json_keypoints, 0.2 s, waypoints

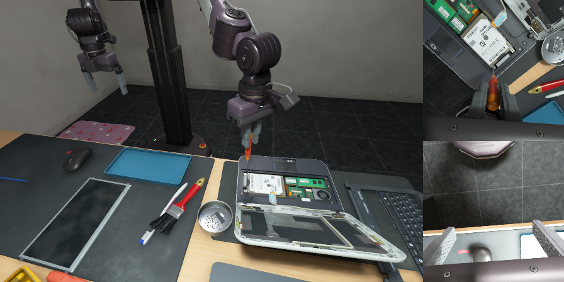R 442 32 925, 0 0 -100, 0 100 0, 110. L 604 538 897, 0 1 -100, 72 -70 0, 17. Camera 1023 550 1227, -75 -20 -63, -23 97 -4
{"right": {"points": [442.5, 32.6, 1045.3, 442.2, -32.6, 925.4, 442.3, 97.4, 925.2]}, "left": {"points": [603.7, 536.9, 1017.1, 617.3, 524.7, 897.0, 590.6, 550.6, 897.1]}}

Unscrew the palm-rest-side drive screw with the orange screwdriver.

{"right": {"points": [442.6, 32.7, 1045.2, 442.5, -32.4, 925.2, 442.5, 97.6, 925.1]}, "left": {"points": [602.9, 536.5, 1020.1, 610.2, 528.9, 900.1, 595.9, 543.3, 900.0]}}
